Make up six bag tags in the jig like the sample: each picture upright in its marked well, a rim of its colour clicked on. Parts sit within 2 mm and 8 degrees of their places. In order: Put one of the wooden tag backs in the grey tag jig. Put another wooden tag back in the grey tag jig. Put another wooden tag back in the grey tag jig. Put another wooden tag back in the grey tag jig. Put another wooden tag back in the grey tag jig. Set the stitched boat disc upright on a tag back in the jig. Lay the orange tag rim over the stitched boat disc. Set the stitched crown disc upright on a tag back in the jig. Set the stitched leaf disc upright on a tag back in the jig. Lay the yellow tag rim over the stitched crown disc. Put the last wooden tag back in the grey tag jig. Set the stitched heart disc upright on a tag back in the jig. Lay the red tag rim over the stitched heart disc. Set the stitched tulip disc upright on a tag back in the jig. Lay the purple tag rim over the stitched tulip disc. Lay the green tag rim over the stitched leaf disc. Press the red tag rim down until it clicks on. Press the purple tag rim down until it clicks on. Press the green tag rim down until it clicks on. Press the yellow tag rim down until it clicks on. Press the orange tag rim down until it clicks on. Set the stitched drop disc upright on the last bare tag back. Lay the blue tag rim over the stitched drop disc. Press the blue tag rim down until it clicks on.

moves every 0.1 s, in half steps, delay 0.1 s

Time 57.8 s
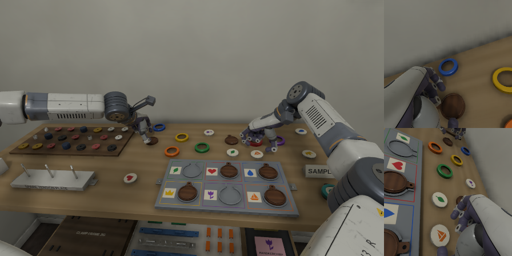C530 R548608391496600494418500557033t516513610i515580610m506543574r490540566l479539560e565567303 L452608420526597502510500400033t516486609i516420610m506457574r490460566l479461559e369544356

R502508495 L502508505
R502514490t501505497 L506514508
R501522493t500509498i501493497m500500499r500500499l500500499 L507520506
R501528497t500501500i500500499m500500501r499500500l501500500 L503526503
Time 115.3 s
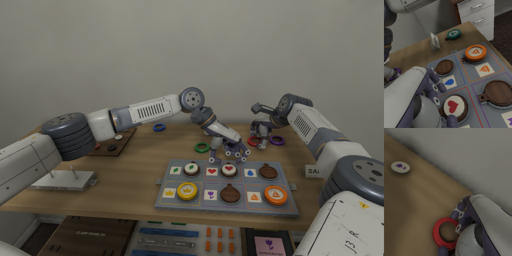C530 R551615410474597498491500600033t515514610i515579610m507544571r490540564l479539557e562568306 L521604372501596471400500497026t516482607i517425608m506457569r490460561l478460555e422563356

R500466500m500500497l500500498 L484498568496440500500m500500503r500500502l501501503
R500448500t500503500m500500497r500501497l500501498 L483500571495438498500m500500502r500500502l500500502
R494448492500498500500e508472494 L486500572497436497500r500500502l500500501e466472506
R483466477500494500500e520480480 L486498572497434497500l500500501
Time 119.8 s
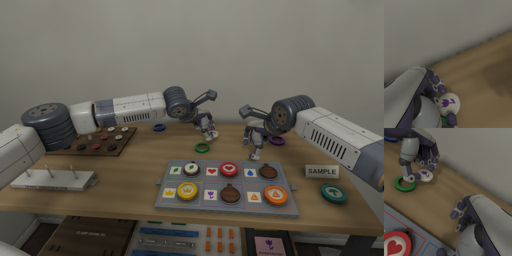C530 R541603385474597500502500600036t515511612i515581613m507544574r490541565l479539559e578560283 L513602404539592489471500404022t517479606i517428608m506456568r491459561l479460555e406559360

R553500542500528500500r500499501e491494519 L512502403498554501500t500497499i501505498e486504502
R553500540502528499500 L512500403500552500500r500499499e482510504
R553500540502528499500 L511502401499552498500m500499499r500500499
R552500543500528500500 L512500403497552499500
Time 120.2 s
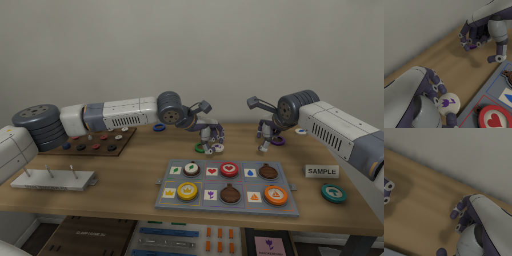C530 R551603393475597505521500598036t515511612i515581613m507544574r490540566l479539559e577559286 L515603386532592477441500419022t517479606i517428608m506456567r490458560l478460554e403560360

R552500543500530500500 L512500403498552501500i500504499
R553500542502530499500 L512500403500552500500
R553504542502528499500 L513500400500554500500
R550512539500528500500 L514502407498552501500t500498500e526516495
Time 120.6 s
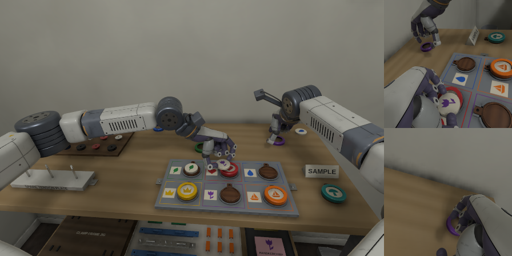C530 R563603404476596511543500590036t515511612i515581613m507544574r490540566l479539559e572559294 L517603362520592465413500451022t517479607i517428608m506456567r490458559l478460554e404565360

R540522533500524500500 L510512423498542501500m500501501r500500501
R530528524499518498500 L507518442500532500500
R517520514 L503514468500518500500
hold
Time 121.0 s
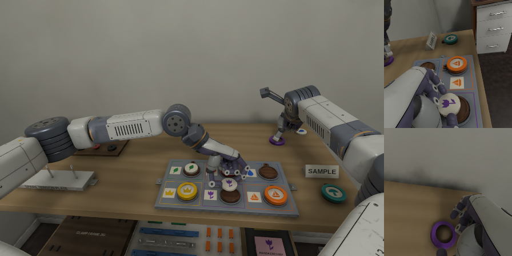C530 R571608410479597514556501583036t515511612i515581613m507544574r490540566l479539559e568561300 L519605347509592461403500478022t517479607i517429608m506456567r490458560l478460554e408569359

hold
hold
hold
hold
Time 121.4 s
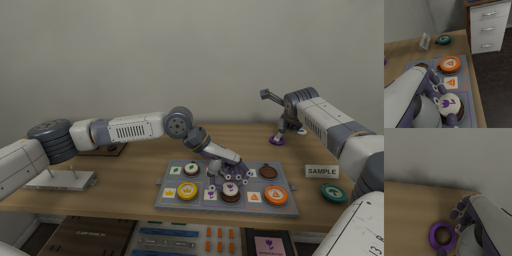C530 R572608410479597514557500582036t515511612i515581613m507544574r490540566l479539559e568561300 L519605346508591461402500479022t517479607i517429608m506457567r490458560l478460554e408569359

hold
R498498501
Re502492499
hold
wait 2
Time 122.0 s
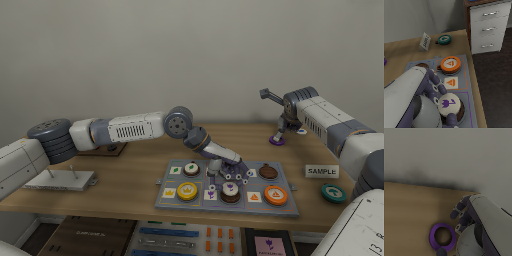C530 R571608410479597515557500582036t515511612i515581613m507544574r490540566l479539559e568560300 L519605346508592461402500478022t517479607i517429608m506457567r490458560l478460554e408569359

R501508502 L501512502493502499500
R500516504 L502520504488502497500
R498524505 L502522504
R499526503 L501516502
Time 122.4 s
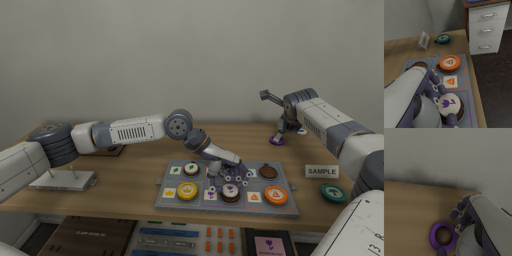C530 R571610411479597514556500583036t515511612i515581613m507544574r490540566l479539559e568561301 L519608347509589456402500479022t517479607i517429608m506457567r490458560l478460554e408573358

R500522500 L500510500
R501518497 L500506500
L500504500
hold
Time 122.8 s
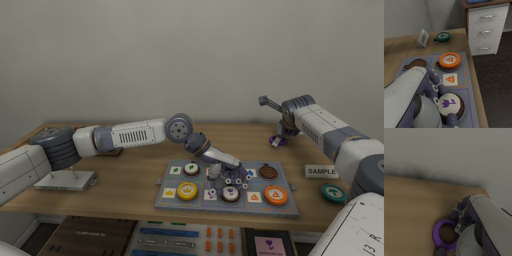C530 R571615411479597514557500582036t515511612i515581613m507544574r490540566l479539559e568563300 L519610347510589456402500479022t517480607i517429608m506457567r490458560l478460554e408574358

hold
Rt501505495i501496495 Lt500498499i500501499
L500498500t499500500i500500501
Rt501505496i501496496 L500488500t500502500i500498500
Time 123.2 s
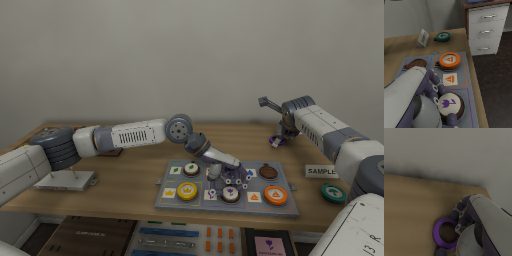C530 R571615411479597514557500582033t515514610i516580610m507544574r490540566l479539559e568563300 L519610347509589456402500479022t517479607i517428608m506457567r490458560l478460554e408574358

Rt499500502i499498501m500500499 L499476503t498505500i499496500
Rt499501503i500496502m500500497r500500497l500501498 L496466511500496500500t499509505i498490505m500500502r500500502l500500502
R500498500l501500497 L493466523503490501500m500500504
R498488501t501504498i501496498m500500497r500500497l501500497 L489476540505484502500m500500505
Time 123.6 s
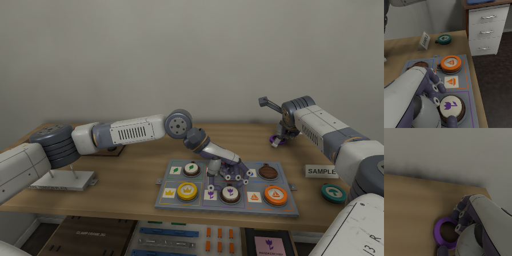C530 R571615411479597514557500582033t515514610i515579611m507544573r490540564l479539558e568563300 L518605348510589456403500477032t515486610i515421611m506457569r490459561l478460555e407570359

R497474499m500500497r500500497l501500498 L486492552505480502500t500501501m500500504r500500502l500500502e476474506
R486456484m500500497r500500497l500501498 L482500558505478502500m500500503e474482505
R471446465t500504499m500500497 L481498561505476502500r500500502e476486504
R452456440 L481500556505476502500r500500502l501500501e477488503
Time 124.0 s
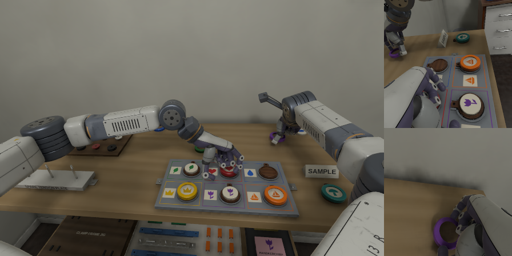C530 R569608409479597514557500582032t516515609i516579609m507544569r490540561l479540555e570559297 L515603360515591462407500463036t515488612i515418613m506457574r490459563l478460558e403566360

R438478422m500500498r500501499l500501499 L482500558507478501500e482482504
R430494415501500502500e537488436 L484498559506478504500r500501501l500500501e486484502
R429500413e531490441 L483500560506478504500r500501501l500501501e490488502
R427502412 L482500558506478504500e492488501
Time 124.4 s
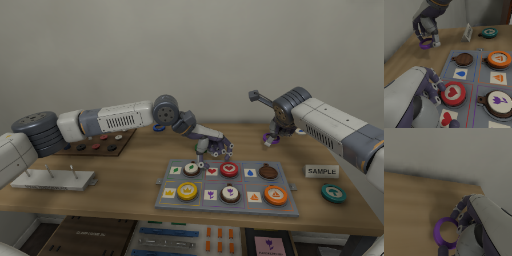C530 R556603393479597516557499582032t516515609i516579609m507544567r490541560l479541554e578556283 L512603372519593468415500448036t515488612i515418613m506457574r490459565l478460559e400563361

R427504412 L482500558506476504500e489486500
R429502413 L482500558506476504500e495484502
R429502413 L483502560504478505500
R427502414 L483498560504478505500
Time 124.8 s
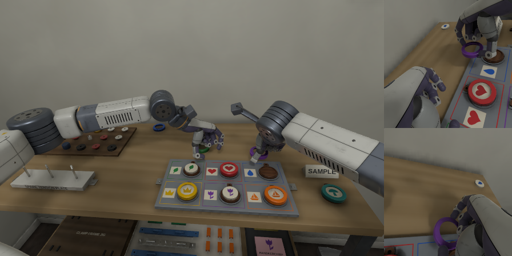C530 R541603374479597516557499582032t516515609i516579609m507544567r490541560l479541554e582557274 L508603385521595475425500434036t515488612i515418613m506457574r490460566l478461559e398560361

R427504414496500502500 L482502558504478505500
R427502414e504496485 L482506558506478504500
R430502415e502492490 L484512557504478505500
R443510429 L488520547504480505500
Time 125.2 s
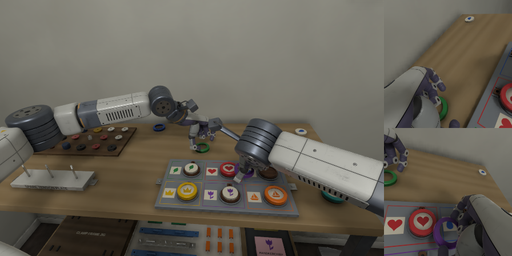C530 R526603356479597516557499582032t516515609i516579609m507544567r490541560l479541554e583556270 L504604398522596482436500423036t515488612i515418613m506457574r490460566l478461559e399559361

R458516449 L490526533503486503500
R477512473 L496520517503492501500
hold
hold
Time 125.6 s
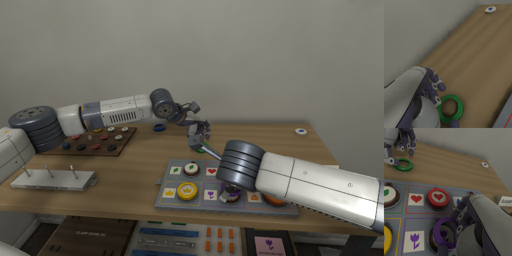C530 R519605347479597515557500582032t516515609i516579609m507544567r490541560l479541554e583557270 L502608404522597485443500418036t515488612i515418613m506457574r490460566l478461559e400560361

hold
L500500500
R498502501
R498512501499500498500 L499506503
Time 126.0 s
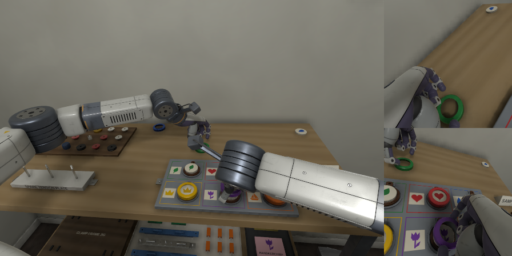C530 R519605347479597515557500582032t516515609i516579609m507544567r490541560l479541554e583557271 L502608404522597486443500418036t515488612i515418613m506457574r490460566l478461559e400560361

R496522502498500496500 L498514505
R498522501498500496500 L500522504
R499516503 L501526502
R500512500 L500524500
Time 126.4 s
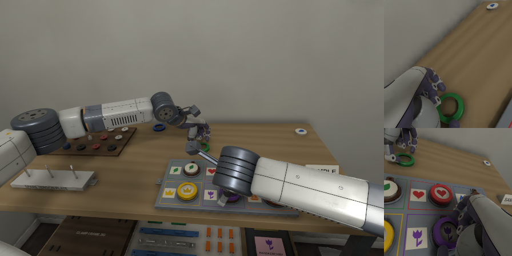C530 R518609347481597514557500582032t516515609i516579609m507544567r490541560l479541554e582558273 L502612405521597486443500418036t515488612i515418613m506457574r490460566l478461559e401562361

R500508500 L500518500
hold
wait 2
R500500500t500502500i500498500 Lt500495495i501504495
R500498500t500501500i500500501
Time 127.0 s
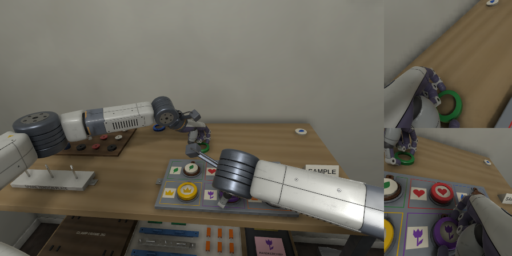C530 R518610347481597514557499582032t516515609i516579609m507544567r490541560l479541554e582559273 L502614405522597485443500418036t515488612i515418613m506457574r490460566l478461559e401564360

R500488500t500498503i500502504 Li501504496
R500478500 Lt500500502i500501502
R501468508500494500500t500498503i500501502 Lt500499503i500503502m500500497r500500497l501499498
R504468518500484500500m500500502r500500502l500500502 L500498500
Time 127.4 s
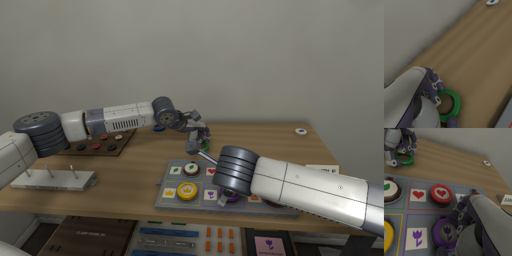C530 R518607347481597514557500582035t515513611i516581612m507544567r490541560l479541554e582557272 L502614405522597486443500418032t516486609i515420610m506457574r490460566l478461559e401564360

R505480531501476502500m500500505r500499504l500499504 L500488500t500496498i501504497m500500497r500500497l501500497
R506492539501470502500m500500506r500499504e501502493 L499474498m500500497r500500497l500500498e498480501
R508498542501468502500i499500500m500500505l500499503e500498496 L494456481m500500497l500500498e485468505
R506500543501468502500r500500502e498494501 L487448460498500501500m500500497r500499497l500499498e471464504
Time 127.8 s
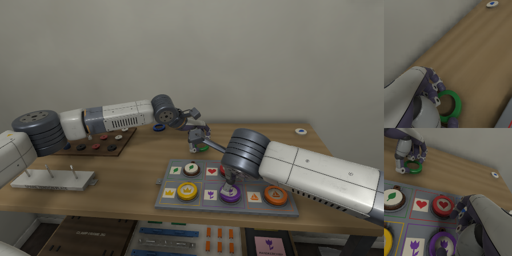C530 R519603354478597510540500591036t516512612i516581612m507544572r491540564l478540557e583556271 L502610405522597486443500418031t516485609i516421609m506457570r490460562l479460556e399560361

R505500541500468500500 L478458431i500503500m500500497e457470501
R506500543500468500500r500500502l501500501 L474476411m500499498l500499499e450474500
R506500543501468502500m500500501 L469494400
R505500541503468501500 L471498404
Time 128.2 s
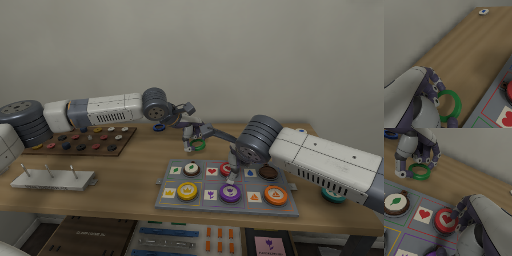C530 R520603363475597504518501598036t516512612i515581612m507544574r491540566l479539559e582556273 L497603389521597485444500417032t515485608i516421609m506456566r490459560l479459554e389555361

R506508534503472501500 L475508417
R505514526501480502500 L482514438
R504510514500490500500 L492512466
hold
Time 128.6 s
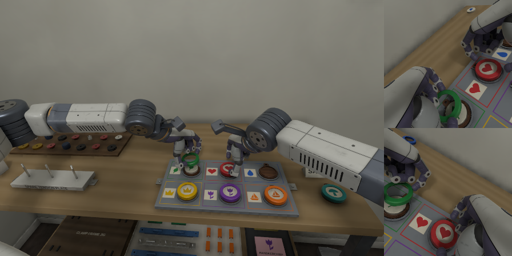C530 R521605369474596500500500600036t516512612i515581612m507544574r491540566l479539559e581558276 L493604373522597485444500417032t515485608i516421609m506456566r490459559l478459554e384555360

R500500500
hold
Rt500505494i501495495
R499504498 L500502500
R499508498
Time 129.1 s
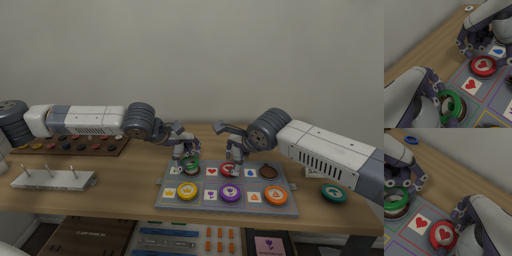C530 R521605369474597500499500600031t516515609i516578610m507544574r491540566l479539559e581558276 L493605373521597485443500418032t515485608i516421609m506456566r490459559l478459554e384555360

R499510498t501504498i501497499 L502504499
R500508500t500502500i500498500 L503504501503500501500
R500508500t500503500i500496500m500500497r499500498l500500498 L502504499e504494500
R500508500t500500501i500499500m499500500r499500500l500499500 L502504499501500502500e504494500
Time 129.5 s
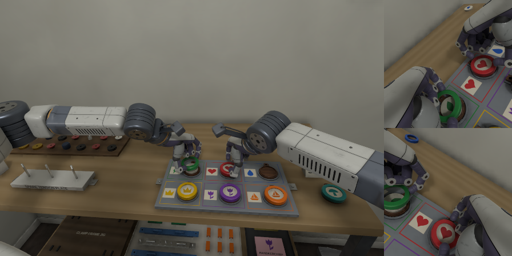C530 R521607369474597500499500600025t516519606i516575607m507544574r491540566l479539559e581558276 L493605373521597486443500418032t515485608i516421609m506456566r490459559l478459554e385555361

R500506500t500503499i500497499m500500498r500500498l500500499 L502504499e504498500
R500510500t501500500i500499500m500500501r500500501l500500501 L502504499501500502500e504500500
R500518500t500502499i500497499m500500499r500501499l500501499 L502504499e500498500
R500528500t500499500i500500501m500500501r500500501l500500501 L502504499
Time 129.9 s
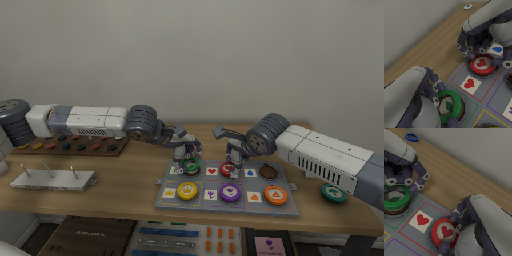C530 R521609369474597500499500600022t516521606i517572607m506544573r490540565l479539559e581559276 L493606373520597486443500418032t515485608i516421609m506456566r490459559l478459554e386555361

R500538500t500500501i500501501m500500501 L502504499501500502500t501497500
R500546500i500503502r500500501 L503506501
R500548500i499503502
R501546502 L503510507
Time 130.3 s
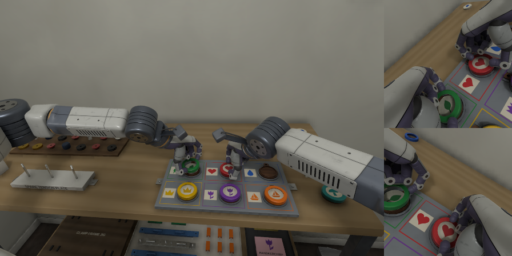C530 R521610369474597501499499600021t517522605i517572606m506543574r490540566l479539559e581560276 L493606371519597487443500418032t516485609i516421609m506456566r490459559l478459554e387555361

R501524502t499498503 L503514507
R501498502i499503503e499490498 L503516507
R501482502 L502512505
R500474500t499498502 L501506502
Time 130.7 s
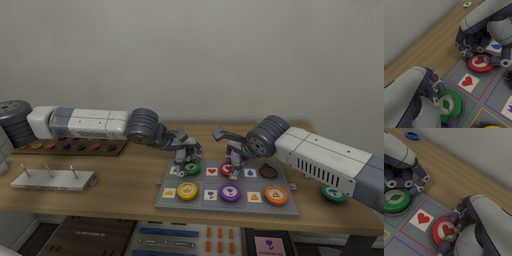C530 R521609369474597499499501600023t517521607i516573608m506543574r490540566l479539559e581558277 L494609373519597486443499418032t516485609i516421609m506456566r490459559l478459554e387556361

R499476498t499500500i500500499
Rt500500499i500498499
hold
hold
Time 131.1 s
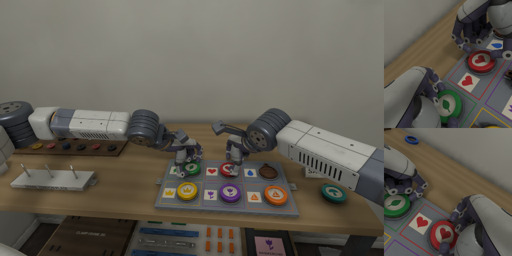C530 R521605369474597500499500600023t516520607i516574608m506543574r490540566l479539559e581557276 L494609372519597487443500418032t516485609i516421609m506456566r490459559l478459554e387556361

hold
R515492485500508500500 Lt500498500i500502500
R532486469500516500500 L500498500t500499500i500501500
R547488449500526500500 L502488499t500501502i500499502
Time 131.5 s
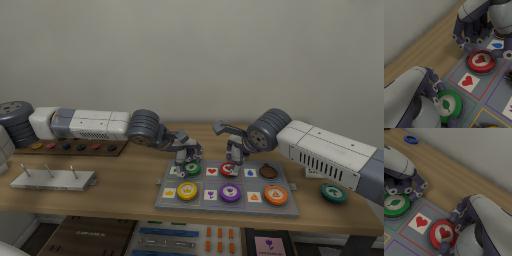C530 R522605368474597500501500600023t516520607i516573608m506544574r490540566l479539559e582557275 L494609373519597486443500418032t516485609i516421609m506456566r490459559l478459554e387556361

R551496436500532500500 L502478499t500502503i500498503
R533500435500534500500 L500474500502504499500
R504500444500534500500 L498478501499510498500t499502502m500501503r500500502l500500502
R468502453498534501500 L495488502498518496500i500499501m500501505r500501504
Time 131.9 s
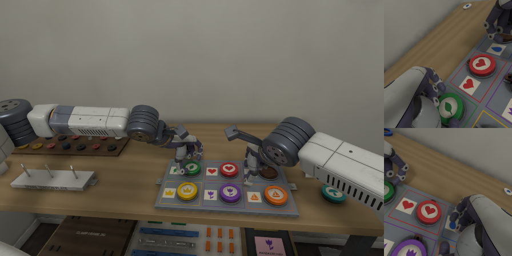C530 R531603355475597507526500597023t516520607i516573608m506544574r490540566l479539559e585558259 L494605372519597487442500419035t516487611i515419612m506456566r490459559l478459554e386554361

R446504461498532501500 L493498505497520497500t499501500m500500506r500501505
R440508472500528500500e493492544 L495504504497518499500m500500505r500501504l500500502
R449514483500522500500e488492553 L499504503499514498500
R470510491 L500502500499508498500
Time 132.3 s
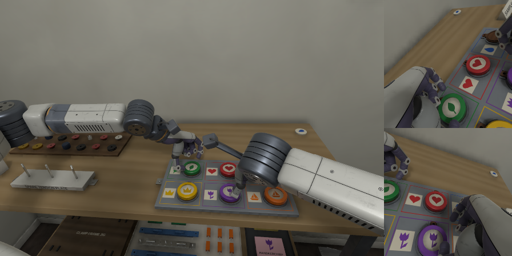C530 R521604347477596513547499588023t516520607i516573608m506544574r490540566l479539559e584557266 L493604373518597483431500427036t515488612i515418613m506456573r490460565l478459557e383555360

Lr500500501l501502503
hold
hold
R502510499 L500506500t501495495i501505495
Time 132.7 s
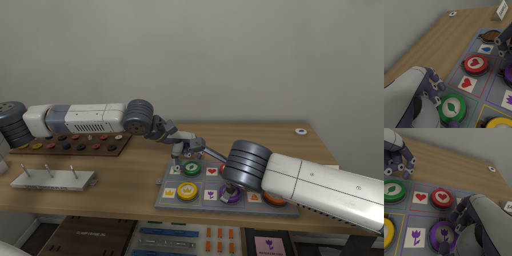C530 R519605347477597513549500587023t516520607i516573608m506544574r490540566l479539559e584557267 L493605373519597482430500429036t515488612i515418613m506457574r490460566l479461560e383556360

R502522499 L497510499
R502532499 L499512498t501496496
R500534500 L500510500t500496499i500503499
R499536498t500501500 L500510500i500501499
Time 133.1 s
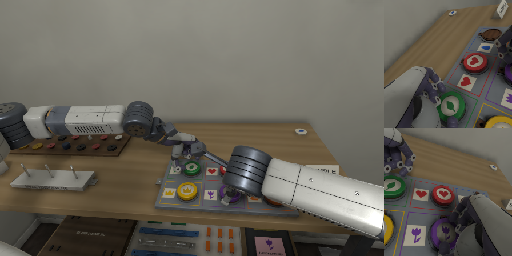C530 R519609347477596514549499587023t517520606i517573607m506543574r490540566l479539559e584559267 L493606372519597482430500429029t516483607i516423608m506457574r490460566l479461560e383557360

R500546500t500500501i500499500 L501514502t500491498i501509497m500500499r500499499l500500499
R502548499t500504500i501494500m500500499r500500499l500500499 L502526505t500498500i500503500m500500501r499500500l500500499e500504500
R501544502t500508499i502489498m500500497r500500497l501500497 L503536507t501492498i501509498m500500499r500500499
R502520504t500509499i502488498 L504540509t500502500i499498501m500500501r500500501l500500501
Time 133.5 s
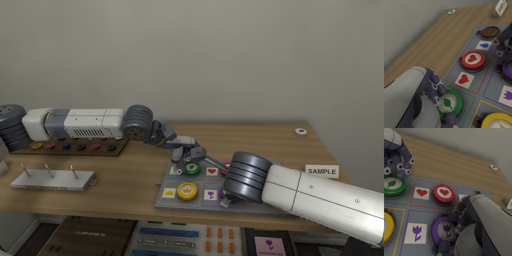C530 R519610346477596515549498587020t518523604i517571605m506544573r490540565l478539559e584560267 L492609372519597483430501429019t516477606i517430606m506457574r490460566l479461559e383558360

R503496507496502500500t499507501i500494500m500500497r500500497 L503548507t500502501i499497502
R505478511t498495503i498508503m500500503r500500502l500500502e501484502 L501550506t499504502i499494502
R504472509t499491503m500500502r500500502l500500502e500482500 L501546506t498504503i498493503
R505482507m500500503e499486498 L500522504i498492504
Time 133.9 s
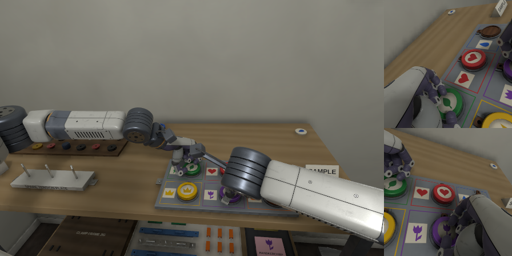C530 R518606346477597513549500587015t517526606i517568607m506543572r490540564l479539558e584557267 L492609372520596483430502429018t518477604i517431605m506457574r490460566l479461560e383558360

Rt500497500r500500501l500500501e501496497 L502496504t497504504i498491504
R502500505r500500501l500500501 L502480504t496505504
L501472502t497504503i499494503
L499476498t500500499i500501500
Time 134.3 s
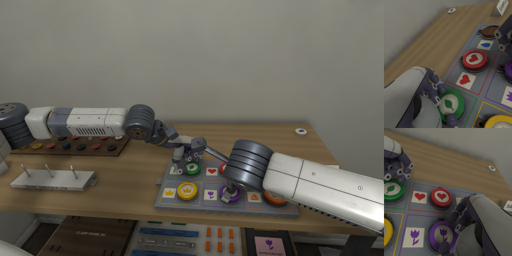C530 R519605347477597512550500587023t516521606i517573607m506543574r490540566l479539559e584557267 L493607373518597482430499429026t515481608i516423609m506457575r490460566l479461560e383556360

Lt502498498i501504498
hold
hold
Lt500499500i500501500
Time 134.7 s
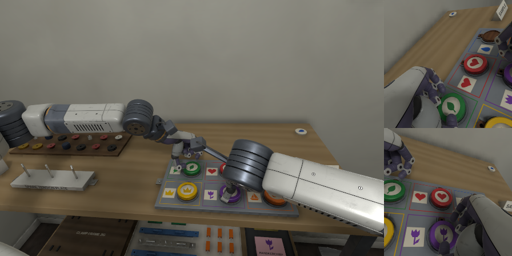C530 R519605346477597513550500587023t516521606i517573607m506543574r490540566l479539559e584557267 L493605373518597482430500429024t517480607i517426608m506457575r490460566l479461560e383555360

hold
R508498499 L499496492500498500500
R525490498 L498490481500492500500
R550488495 L497488462500486500500
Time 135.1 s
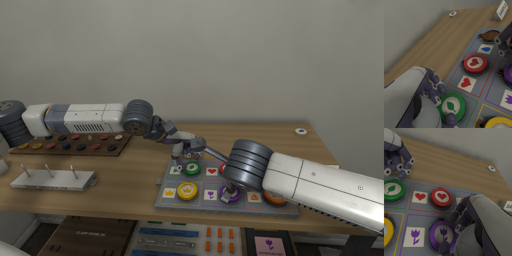C530 R520605346477597512549500587023t516521606i517573607m506543574r490540566l479539559e584557265 L492604371519597482431500428022t517479607i516427608m506457575r490460566l479461560e383554360

R573492492 L494492441500482500500
R585498489 L491498430500478500500
R591500489 L492500427500476500500e513486501
R581506491 L493504435501480502500
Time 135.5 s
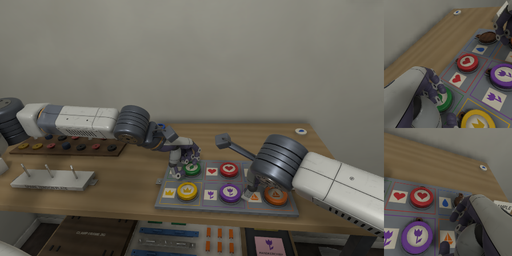C530 R536603345477597512549500587023t516521606i517573607m506543574r490540566l479539559e586558249 L491603359522596485442500419022t517479607i516427608m506457575r490460566l479461560e384552360

R563512494502500499500 L495512450501484502500
R540514496 L495514469498490501500
R517506499 L498508486
hold
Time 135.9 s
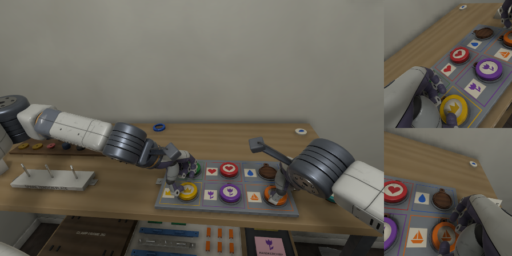C530 R547605343477597513549500587023t516521606i517573607m506543574r490540566l479539559e586559242 L490604350523597487450500413022t517479607i516427608m506457575r490460566l479461560e387553360

R498500501 L500502500500500500500
hold
hold
hold
